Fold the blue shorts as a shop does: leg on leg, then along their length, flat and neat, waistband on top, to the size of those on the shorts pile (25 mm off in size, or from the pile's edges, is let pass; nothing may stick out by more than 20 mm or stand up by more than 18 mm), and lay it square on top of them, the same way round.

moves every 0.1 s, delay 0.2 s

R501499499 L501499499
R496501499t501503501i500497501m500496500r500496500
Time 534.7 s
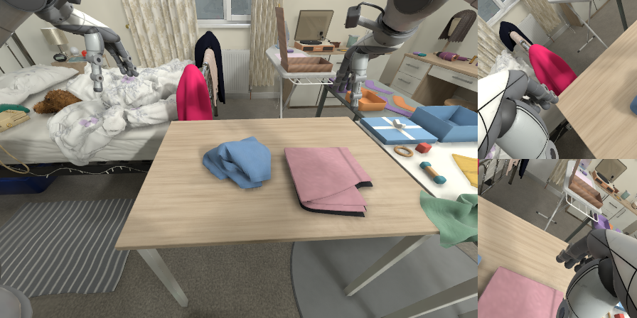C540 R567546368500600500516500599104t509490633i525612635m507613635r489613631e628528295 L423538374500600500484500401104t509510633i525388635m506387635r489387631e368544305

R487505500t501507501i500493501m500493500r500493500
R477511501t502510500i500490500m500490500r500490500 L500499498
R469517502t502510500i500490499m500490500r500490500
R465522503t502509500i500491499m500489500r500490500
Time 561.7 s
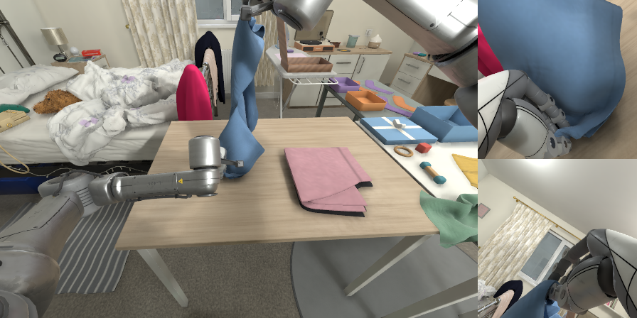C540 R507506402478557579484418555000t519551632i524567634m505556638r489557632e599524314 L484620372500600509498509400006t516463635i525441636m506440636r489442632e399591323

Rt503528484 Lt501490497i499505498m500504498
Rt503528484 Lt503477491i496512495m499508497
Rt503528484 Lt504465483i495519491m499512495
Rt503528484 Lt505463481i495522490m499512495
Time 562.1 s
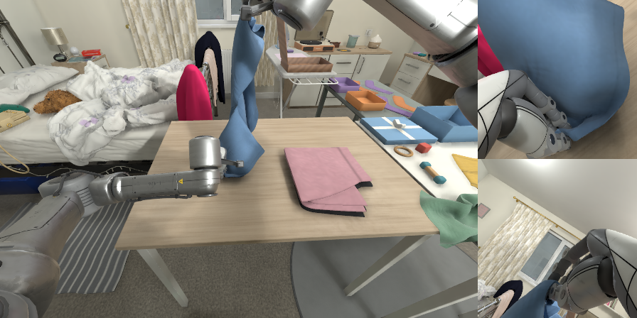C540 R507506402478557579484418555000t519551632i524567634m505556638r489557632e599524314 L484620372500600509498509400001t517460635i526445636m507442635r489448632e399592323

Rt503528484 Lt505463481
Rt503528484 Lt505463481
Rt503528484 Lt505462481i495522489
Rt503528484 Lt505462481
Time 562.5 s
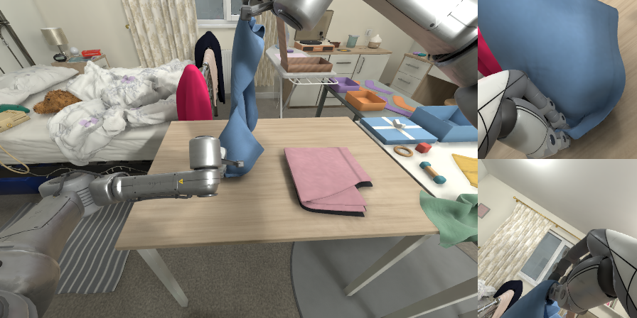C540 R507506402478557579484418555000t519551632i524567634m505556638r489557632e599524314 L484620372500600509498509400000t517459635i524445636m506445635r489449632e399592323

Rt503528484 Lt505462481
Rt503528484 Lt505462481
Rt503528484 Lt505463481m500510494
Rt503528484 Lt505463481
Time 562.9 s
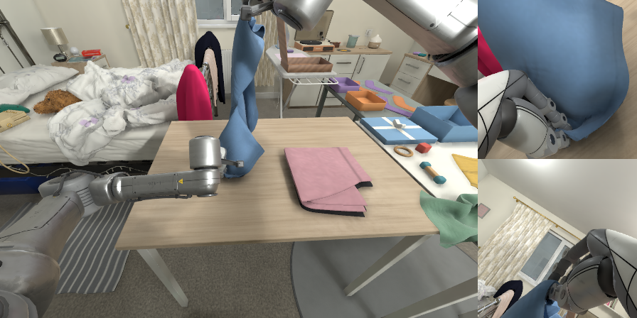C540 R507506402478557579484418555000t519551632i524567634m505556638r489557632e599524314 L484620372500600509498509400000t517458635i526446636m506445635r489449632e399592323

Rt503528484 Lt505463481
Rt503528484 Lt505463481i493521490
Rt503528484 Lt505463481
Rt503528484 Lt505462481m499511495
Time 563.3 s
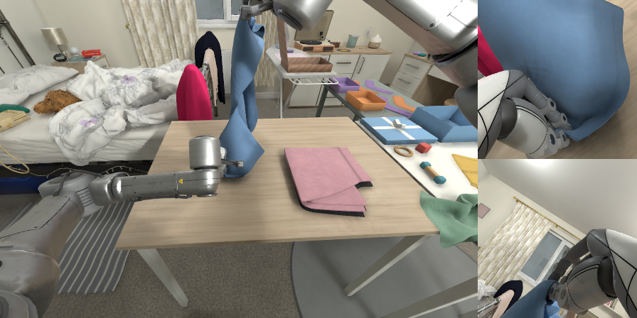C540 R507506402478557579484418555000t519551632i524567634m505556638r489557632e599524314 L484620372500600509498509400000t517458634i526446636m506445635r489449632e399592323

Rt503528484 L500503499t505462481
Rt503528484 Lt505462481
Rt503528484 Lt505462481
Rt503528484 Lt505462481
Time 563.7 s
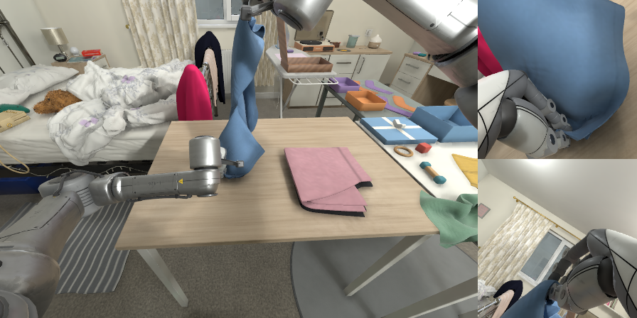C540 R507506402478557579484418555000t519551632i524567634m505556638r489557632e599524314 L484620372500600509498509400000t517459635i526447635m505446635r489449632e399592323

Rt503528484 Lt505462481
Rt503528484 Lt505462481
Rt503528484 Lt505462481
Rt503528484 Lt505462481
Rt503528484 L500499499500500500500t505462481
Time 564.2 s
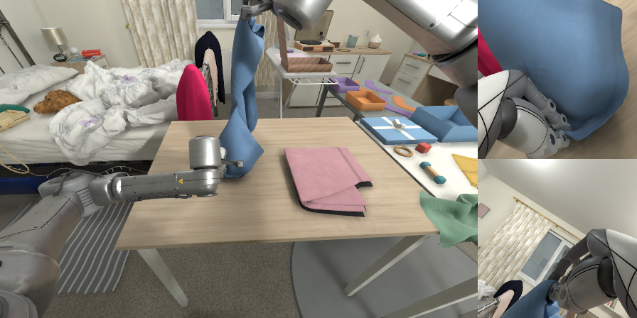C540 R507506402478557579484418555000t519551632i524567634m505556638r489557632e599524314 L484620372500600509498509400000t517459635i526447635m505446635r489449632e399592323

Rt503528484 L498491500501500500500t505462481
R501498499t503528484 L496478501502500500500t505462481
R502497498t503528484 L494464501504500500500t505462481e495481506
R502496497t503528484 L491457501505501500500t505462481e491477505
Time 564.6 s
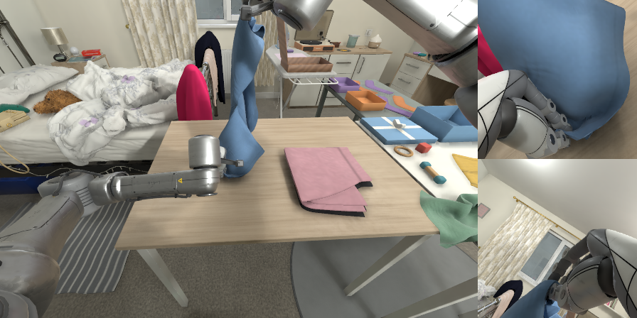C540 R507506402478557579484418555000t519551632i524567634m505556638r489557632e599524314 L484618372500600509498509400000t517458635i526447635m505446635r489449632e399591323

R503496497t503528484 L489455502506501500500t505462481e489477503
R504496498t503528484 L486457504508502499500t505462481e486478499
R505496498500501500500t503528484 L483459505508502499500t505462481
R506496498t503528484 L480460506508502499500t505462481
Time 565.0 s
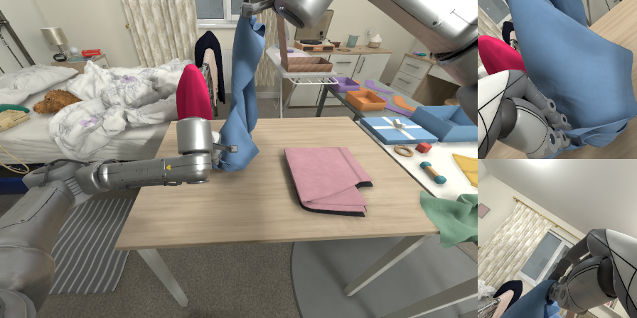C540 R507505401478557579484418555000t519551632i524567634m505556638r489557632e599524314 L480602374501599516497516401000t517458635i526447635m505446635r489449632e395582324

R506496498500501500500t503528484 L477460507509502500500t505462480i493521489m501510494
R507496498500501501500t503528484 L476462507509503500500t505462480
R507495497t503528484 L476464507508503499500t505462481
R508495497500501500500t503528484 L475464508508502499500t505463481
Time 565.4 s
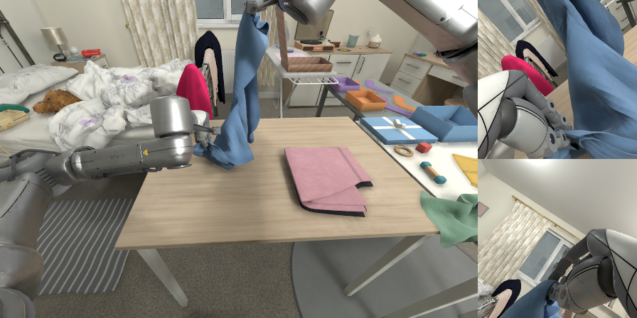C540 R509504401479557579485418555000t519551632i524567634m505556638r489557632e600523313 L472585377502596528494528404000t517458635i526446636m505446635r489449632e387573321

R509495498t503528484 L474464508508502499500t505463481e477480482
R509495498500501500500t503528484 L474464509508502499500t505463481i493523489e478480481
R510495498t503528484 L475464509508502499500t505463481e480482481
R510495498500501500500t503528484 L475464509509502500500t505463481
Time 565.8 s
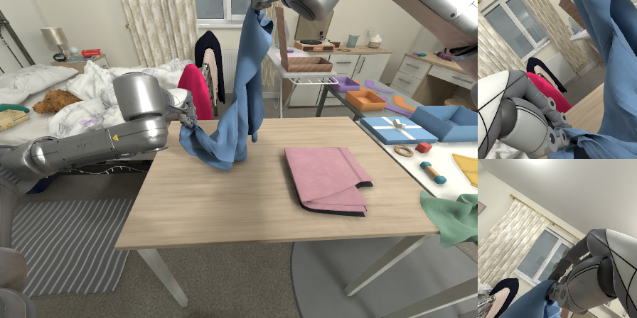C540 R512503401480557579486418556000t519551632i524567634m505556638r489557632e602522312 L461570381505592539491539408000t517457634i526445636m506446635r489449632e376565314

R510495498t503528484 L476464508509502500500t505463481
R510494498500501500500t503528484 L477463508508502499500t505463481
R510494497t503528484 L478462509508502499500t505463481
R511495497500501500500t503528484 L480461508509502499500t505463481
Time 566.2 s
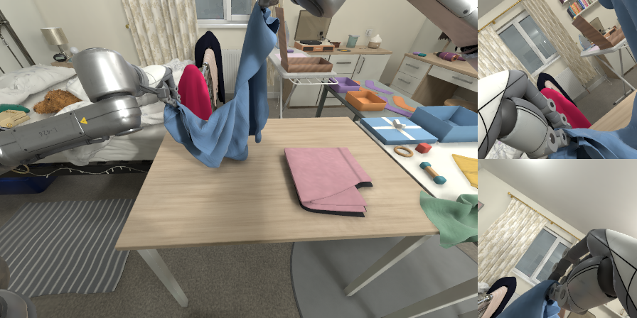C540 R516502401481558580486418556000t519551632i524567634m505556638r489557632e604522310 L452557385506587548489548413000t517457634i526446636m506445635r489449632e368558305

R511495498t503528484 L481461508509502499500t505463481
R511495499500501501500t503528484 L482460508509502498500t505463481
R512494499t503528484 L483459508509502498500t505463481e495488491
R514495499501501500500t503528484 L484459508509502498500t505463481
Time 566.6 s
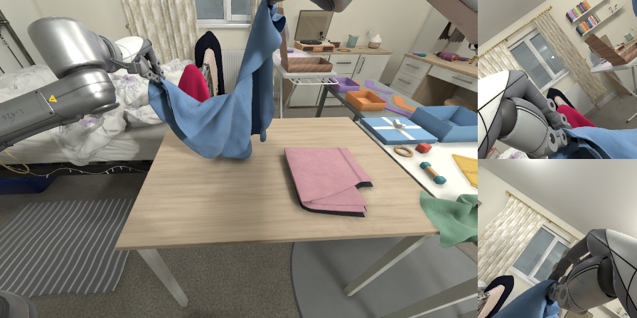C540 R520500401482558580487418556000t519551632i524567634m505556638r489557632e607521309 L442540390510580559487559421000t517457634i526446636m506445635r489449632e364552299

R515494499501501500500t503528484 L485459508509502498500t505463481
R514494499500501500500t503528484 L485459509509502498500t505463481
R514494499500501500500t503528484 L485459509509502498500t505463481
R515494500500501500500t503528484 L485459509509502498500t505463481
